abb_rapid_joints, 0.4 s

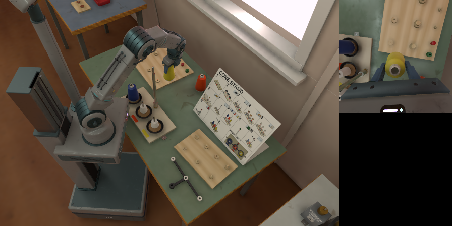R joints -29 39 27 97 -4 48 94, 380 429 166, -18 14 -97, 65 76 -1, 54. Torso joints 497. Base. Camera 444 -636 1236, -4 58 -82, 100 6 0
MoveAbsJ [-28.8,38.5,26.6,97.0,-4.3,47.8,93.6], vmax, fine, tool0;
g_MoveTo 53.6;
Set_torso [497.1];
Set_base [0.0,0.0,0.0];

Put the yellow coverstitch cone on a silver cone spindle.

MoveAbsJ [-17.3,32.8,27.7,101.6,-1.8,50.7,82.8], vmax, fine, tool0;
g_MoveTo 43.5;
Set_base [0.1,0.0,0.0];
